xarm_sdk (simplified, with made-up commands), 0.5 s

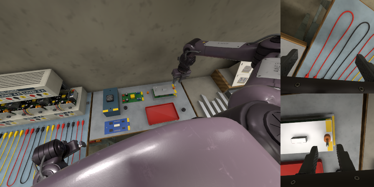R 452 -468 146, 0 0 -100, -23 -97 0, 35. L 278 289 132, 10 15 -98, -18 97 13, 110. Base. Camera 118 -29 748, 49 -21 -85, -39 -92 0
right.set_servo_cartesian([451.9, -468.4, 145.8, -179.9, -0.2, -13.2])
right.set_gripper_position(269)
left.set_servo_cartesian([278.5, 289.2, 132.2, 172.2, 7.4, -170.4])
left.set_gripper_position(850)
base.move(0.0, 0.0, 0.0)

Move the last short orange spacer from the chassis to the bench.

right.set_servo_cartesian([451.0, -468.0, 125.7, -179.9, 0.0, -13.1])
left.set_servo_cartesian([278.0, 289.0, 132.4, 172.2, 7.4, -170.5])
